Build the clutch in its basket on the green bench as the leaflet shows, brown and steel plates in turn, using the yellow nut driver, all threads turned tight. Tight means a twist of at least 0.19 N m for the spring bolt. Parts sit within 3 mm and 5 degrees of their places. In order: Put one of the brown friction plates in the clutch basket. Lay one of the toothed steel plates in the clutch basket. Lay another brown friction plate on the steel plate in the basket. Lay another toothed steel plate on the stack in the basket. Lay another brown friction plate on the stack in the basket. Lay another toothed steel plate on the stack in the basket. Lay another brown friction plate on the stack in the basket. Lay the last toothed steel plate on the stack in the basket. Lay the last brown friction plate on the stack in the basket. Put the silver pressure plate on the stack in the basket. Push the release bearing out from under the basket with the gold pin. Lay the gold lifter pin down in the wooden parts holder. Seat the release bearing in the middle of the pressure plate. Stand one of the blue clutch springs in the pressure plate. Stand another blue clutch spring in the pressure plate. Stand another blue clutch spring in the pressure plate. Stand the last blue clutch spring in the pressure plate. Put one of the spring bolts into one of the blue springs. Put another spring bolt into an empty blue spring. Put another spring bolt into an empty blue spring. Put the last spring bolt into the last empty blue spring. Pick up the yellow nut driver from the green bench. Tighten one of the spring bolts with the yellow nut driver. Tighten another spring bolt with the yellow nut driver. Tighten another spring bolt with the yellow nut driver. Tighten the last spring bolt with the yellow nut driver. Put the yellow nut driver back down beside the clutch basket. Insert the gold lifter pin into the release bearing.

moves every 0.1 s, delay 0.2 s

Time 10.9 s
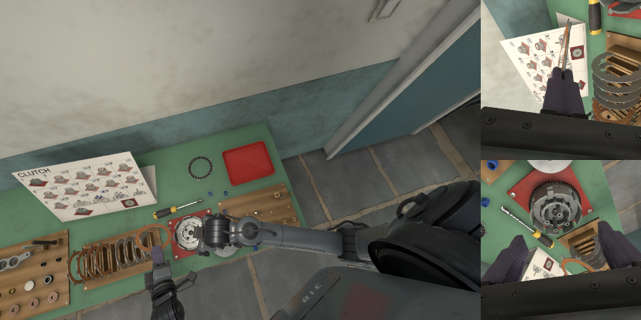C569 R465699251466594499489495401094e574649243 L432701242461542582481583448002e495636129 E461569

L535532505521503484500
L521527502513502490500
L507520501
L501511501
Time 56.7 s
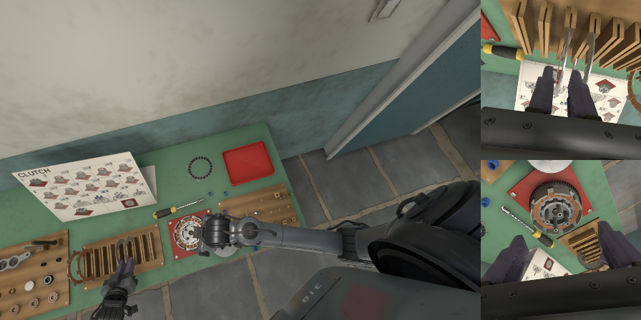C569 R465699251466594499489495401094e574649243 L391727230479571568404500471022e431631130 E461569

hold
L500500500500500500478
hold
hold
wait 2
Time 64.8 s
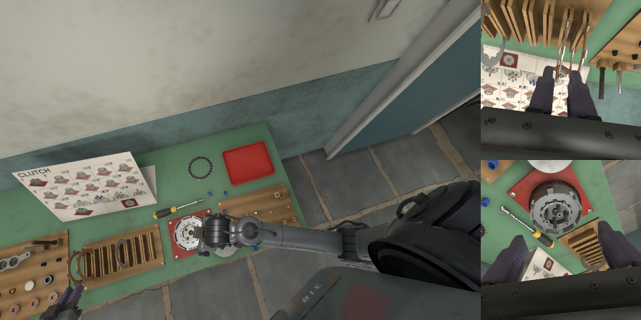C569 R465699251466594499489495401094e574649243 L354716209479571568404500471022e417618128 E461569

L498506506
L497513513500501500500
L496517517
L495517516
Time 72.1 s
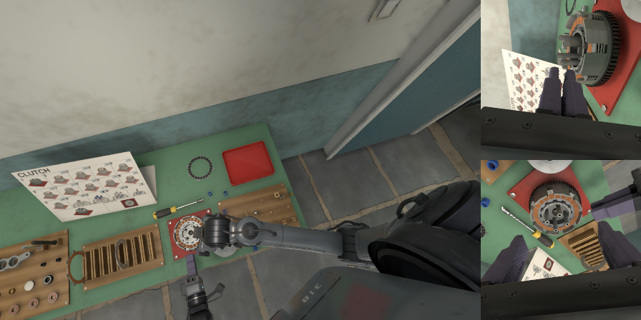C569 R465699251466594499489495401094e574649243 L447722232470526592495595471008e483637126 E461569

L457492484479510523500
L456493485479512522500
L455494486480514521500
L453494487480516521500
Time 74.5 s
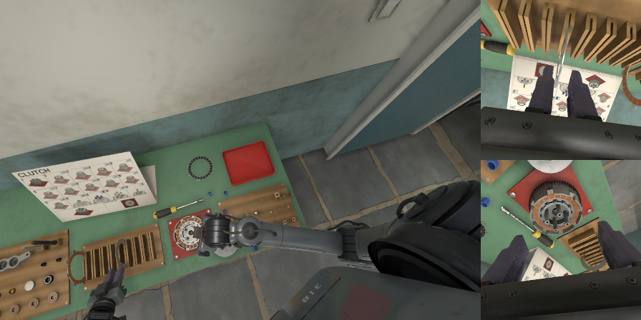C569 R465699251466594499489495401094e574649243 L384724224479571568404500471022e429628127 E461569

L498505505
hold
hold
L500501499500500500478
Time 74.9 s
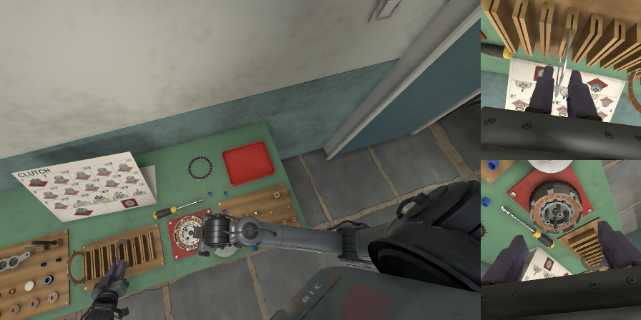C569 R465699251466594499489495401094e574649243 L383727228479571568404500471022e429630131 E461569

hold
hold
hold
hold
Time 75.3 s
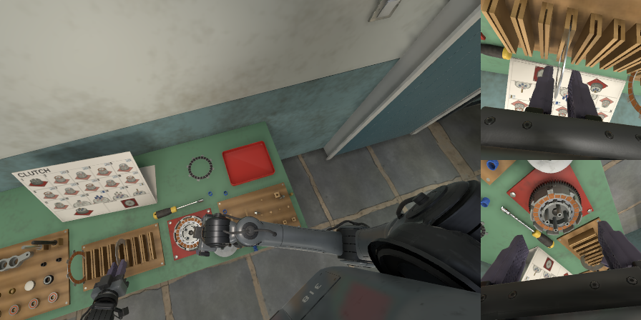C569 R465699251466594499489495401094e574649243 L383727228479571568404500471015e429630131 E461569

hold
hold
hold
L501490501
L502480501
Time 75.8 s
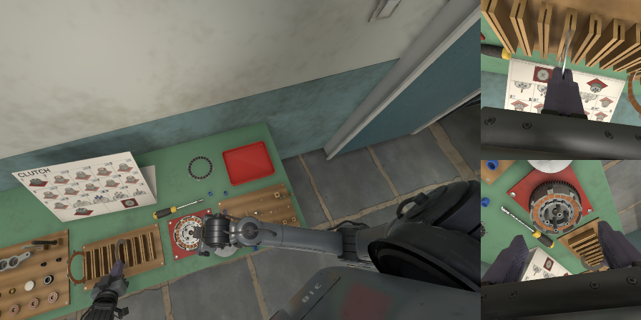C569 R465699251466594499489495401094e574649243 L383727228479571568404500470001e429630131 E461569

L505469502
L511463503501500499500
L526462506505498495500e500483477
L539466506509496491500
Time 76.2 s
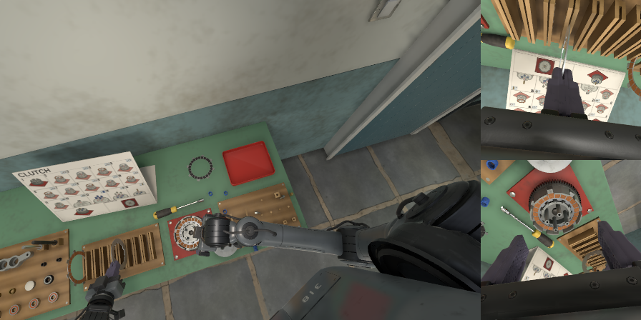C569 R465699251466594499489495401094e574649243 L385715228479571568405500470001e428624124 E461569

L549473505515492485500
L553479504520489479500
L552485504522488476500
L548489505522487475500
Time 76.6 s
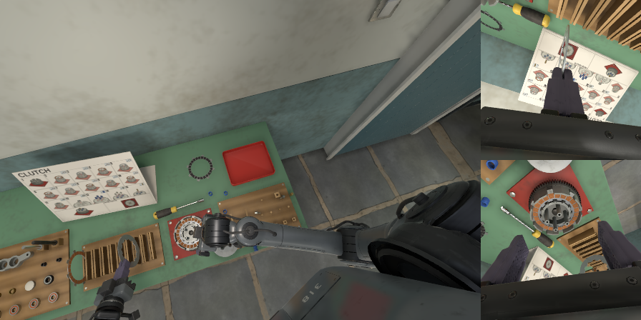C569 R465699251466594499489495401094e574649242 L405702230485560579412528462001e436621114 E461569

L546495508520487475500
L546500510519487474500
L543506511518487473500
L540511513517487473500
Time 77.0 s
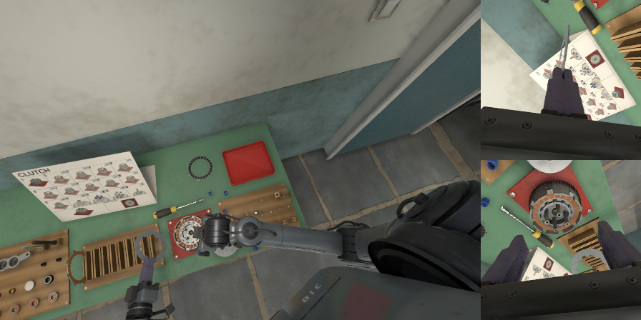C569 R465699251466594499489495401094e574649243 L426700234487539591439569462001e456627112 E461569

L537517515515486473500
L535522517514485473500
L531527518513486474500
L525530517511487478500
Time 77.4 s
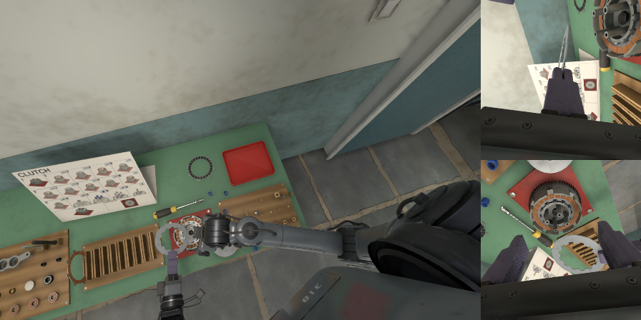C569 R465699251466594499489495401094e574649243 L443707240479523595481594473001e476636122 E461569

L515528511507492487500
L506522504502497495500
L499512500
hold
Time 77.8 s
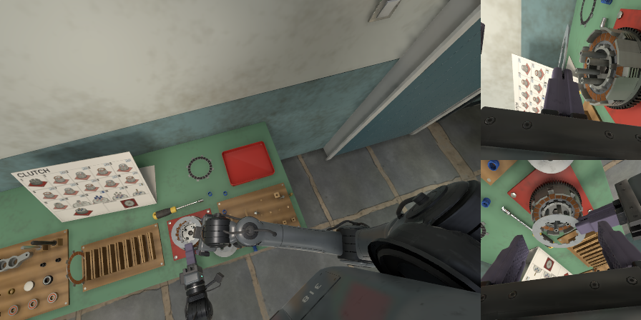C569 R465699251466594499489495401094e574649243 L450719245471518594505598483001e484642135 E461569

L501500500
hold
hold
L499504500
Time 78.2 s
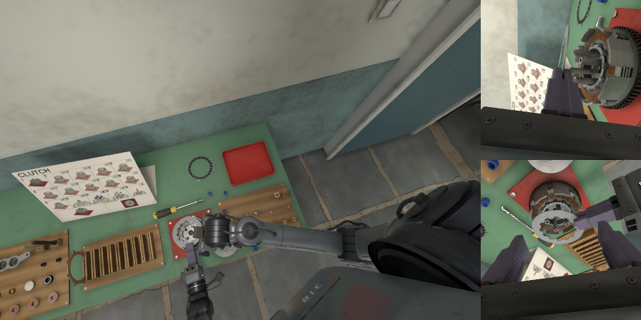C569 R465699251466594499489495401094e574649243 L450720245471519594505598482001e484642135 E461569

L499509500
L499514500
L499518499
L499517500
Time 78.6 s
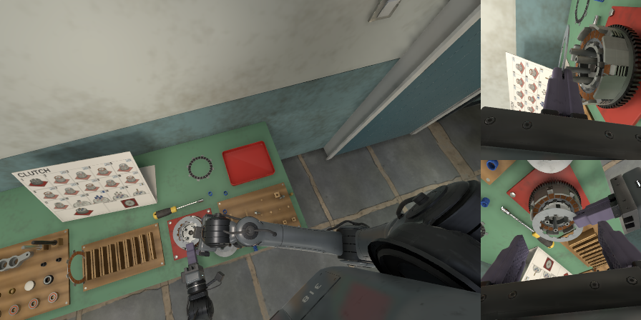C569 R465699251466594499489495401094e574649243 L450723244471519594505598482001e483643138 E461569

L500514500
L500510500
L500507499
hold
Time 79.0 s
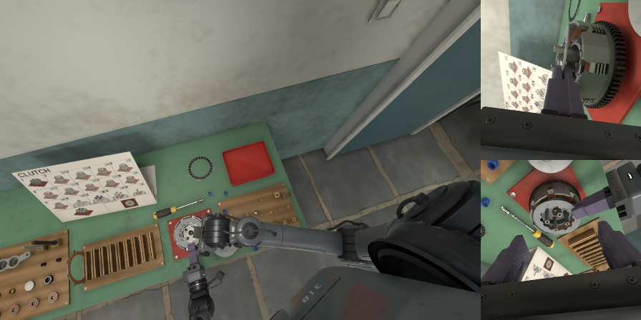C569 R465699251466594499489495401094e574649243 L450730244471518594505598482001e481645143 E461569

L500501500
hold
hold
L500500500500500500510
L500500500501500500507
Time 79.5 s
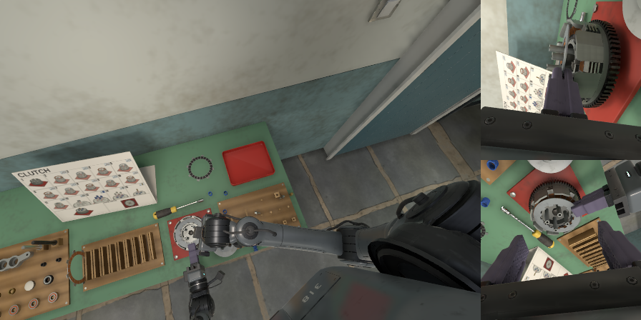C569 R465699251466594499489495401094e574649243 L450730244471519594505598482001e481645144 E461569

hold
L500499500500500500500
hold
L501500497
L502498493
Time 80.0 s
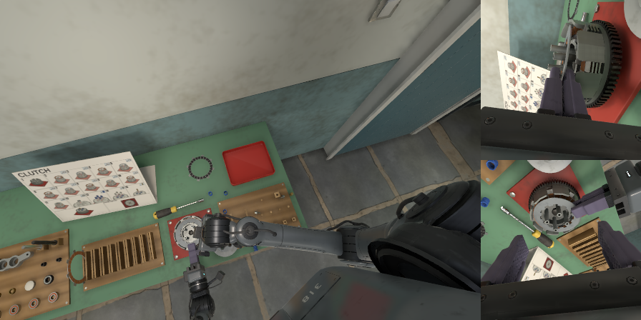C569 R465699251466594499489495401094e574649243 L450730244471518594505598483006e481645144 E461569

L503496488
L504494485
L502488483498499501500
L498483483495499503516
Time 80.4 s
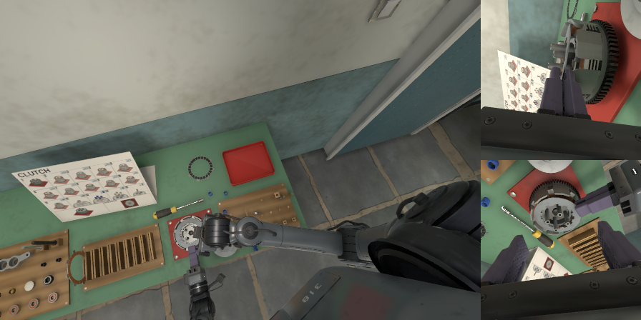C569 R465699251466594499489495401094e574649242 L451729241471518594505598482006e482644139 E461569

L484485484486496508500e508485471
L467489486477494513500e507486476
L457492488471494515500e505489483
L453493486468494515500e501494490
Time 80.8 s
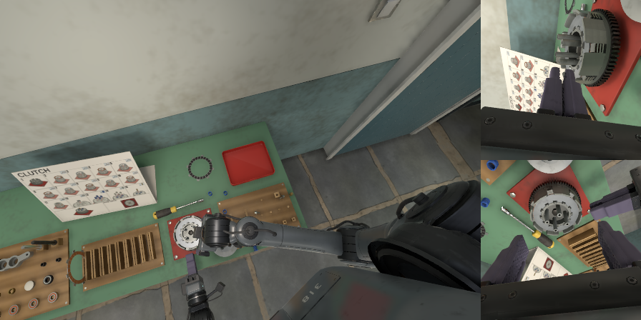C569 R465699251466594499489495401094e574649242 L446723233465530589498594467020e486638128 E461569

L450493484467496514500
L448493482467499513500
L443492481466502512500
L439491480466505510500
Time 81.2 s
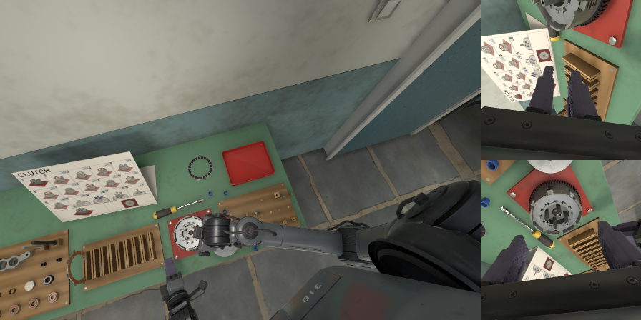C569 R465699251466594499489495401094e574649243 L425720227450558565482566427022e483637125 E461569

L438491480470509507500
L437492480474513506500
L436494480478518505500
L437495481482522503500
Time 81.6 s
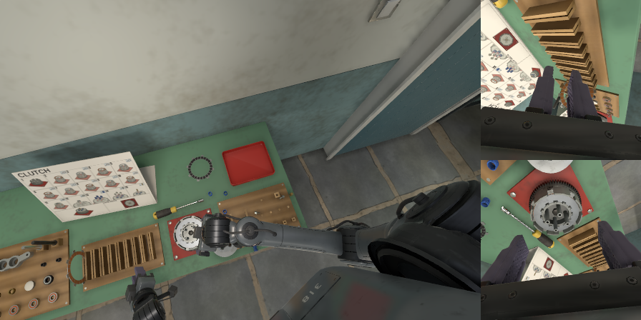C569 R465699251466594499489495401094e574649243 L399716218446575539466523409022e466638125 E461569

L438495481488526502500
L440496482494530502500e442476494
L446498484500532503500e445474497
L452499487506532503500
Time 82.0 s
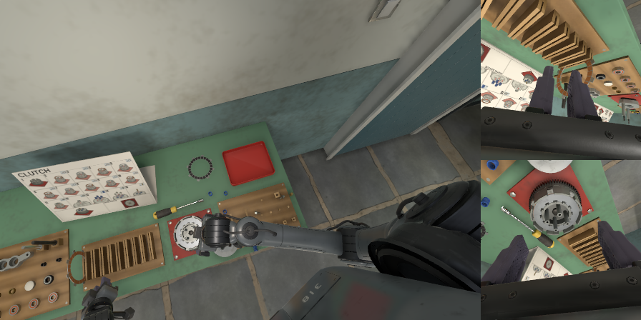C569 R465699251466594499489495401094e574649243 L371714210455580538435499424022e441631123 E461569

L461500490509529502500
L468500493510525503500
L478505501507516502500
L488510508503507501500
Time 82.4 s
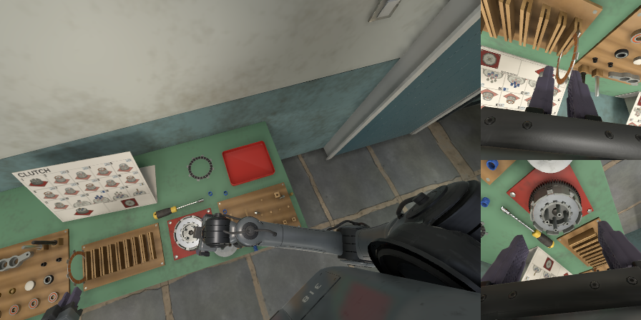C569 R465699251466594499489495401094e574649243 L351713205474574562408500461022e421623128 E461569

L496509508
hold
hold
hold
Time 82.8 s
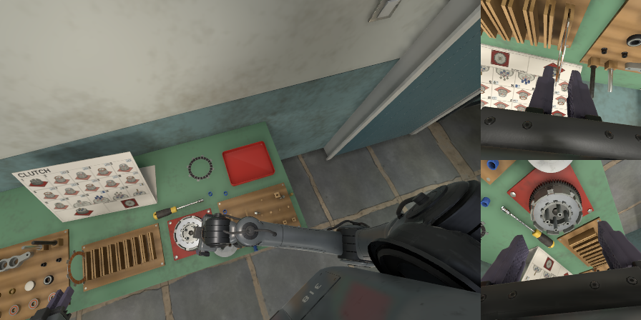C569 R465699251466594499489496401094e574649243 L346716207479571568404500471022e417623136 E461569

L498506507
L496512513
L495516518
L495517517500500500500
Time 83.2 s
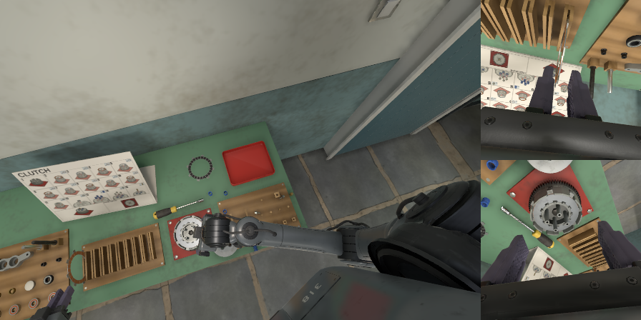C569 R465699251466594499489495401094e574649243 L345718209479571568404500471022e416625140 E461569

L496513513
L497508508
L498504503
L500502501
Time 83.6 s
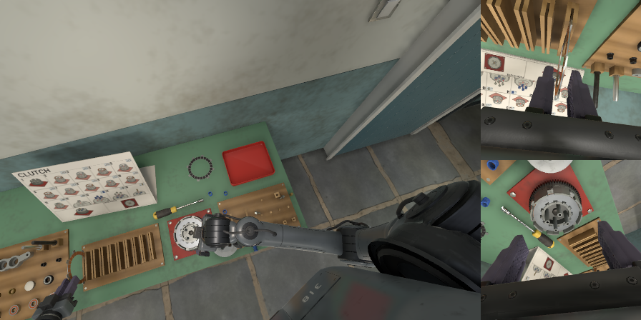C569 R465699251466594499489496401094e574649243 L343724215480571568404500471022e413626151 E461569

hold
L500500500500500500478
hold
L500500500
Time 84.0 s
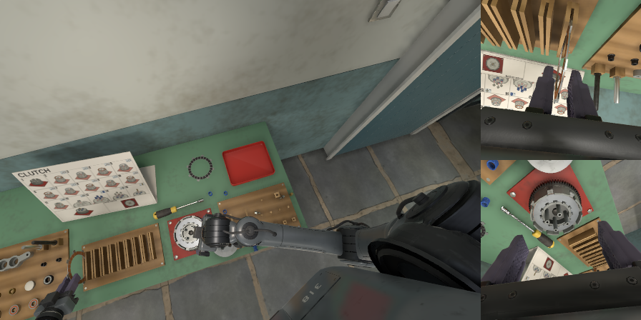C569 R465699251466594499489495401094e574649243 L343725216479571568404500471022e413626152 E461569

hold
hold
hold
hold
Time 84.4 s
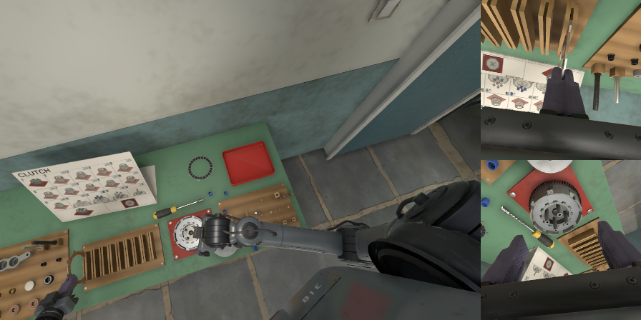C569 R465699251466594499489495401094e574649243 L343725216479571568404500471002e413626152 E461569

hold
L500491499
L501480500
L504468501
L509461503
L522464507502495500500
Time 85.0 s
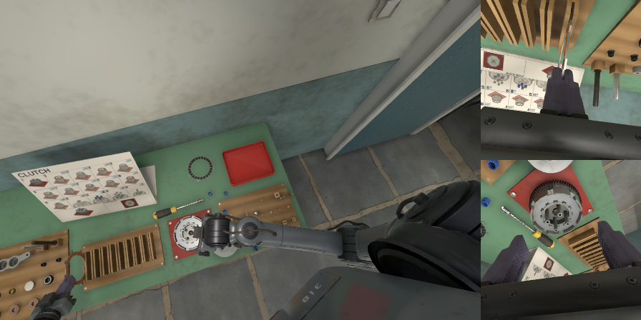C569 R465699251466594499489495401094e574649242 L343719216479571567404500470002e415625143 E461569

L532470510504488502500
L540475512508480504500
L542477512512472505500
L546480512517470504500
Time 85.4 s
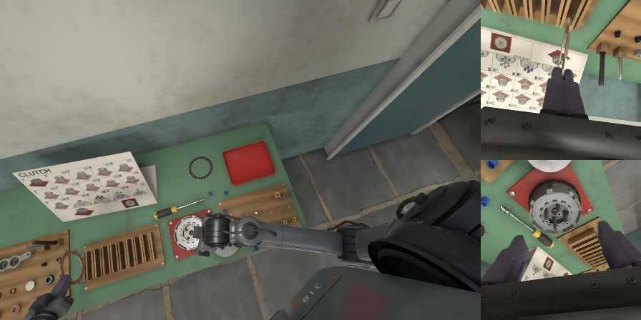C569 R465699251466594499489495401094e574649242 L354704219469568566409499459002e430627125 E461569

L552483512521471502500
L556488513523475499500
L560494515525481497500
L562500517527487493500
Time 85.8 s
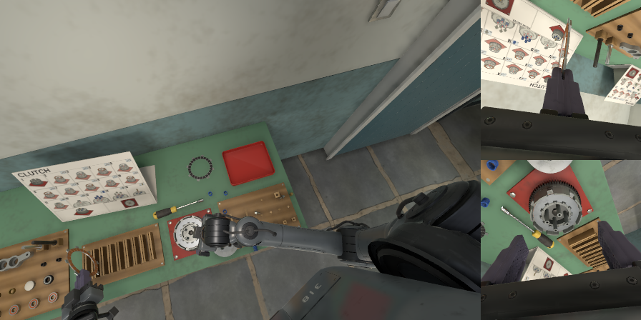C569 R465699251466594499489495401094e574649242 L375696224440550562434512426002e465637124 E461569

L563505518528492489500
L564510519528497485500
L564514519528502482500e526495504
L560517518526505479500e515497502
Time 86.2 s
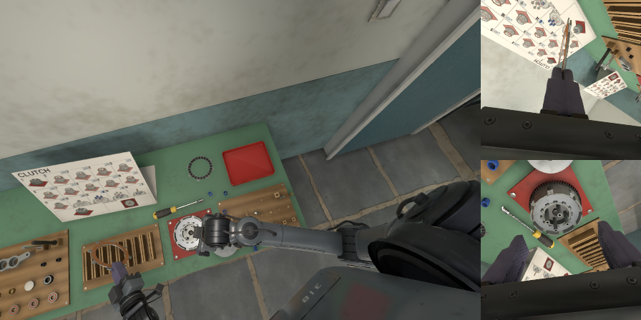C569 R465699251466594499489495401094e574649243 L403696231434533568452550429002e489638129 E461569

L558520517524507476500e509499503
L555521517522509474500e502501504
L552522515520510473500e497504506
L547524513517510474500e492507508
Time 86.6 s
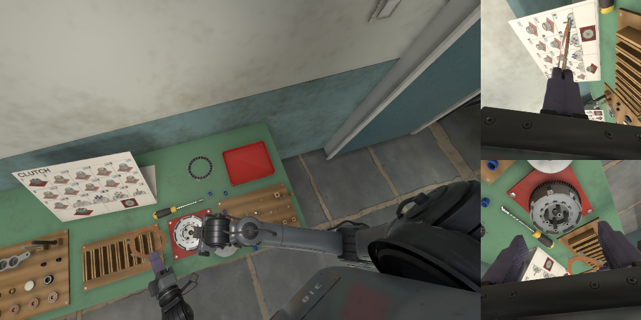C569 R465699251466594499489495401094e574649243 L429704239449524583472586458002e494637131 E461569

L542525512513510476500e488509511
L526524508508507484500e487509513
L510521503503503493500e489508513
L502513501e493505508
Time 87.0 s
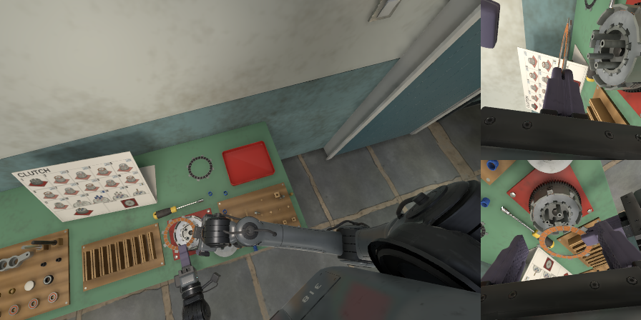C569 R465699251466594499489495401094e574649243 L449715244470518594503598482002e490640136 E461569

hold
hold
hold
L499505500
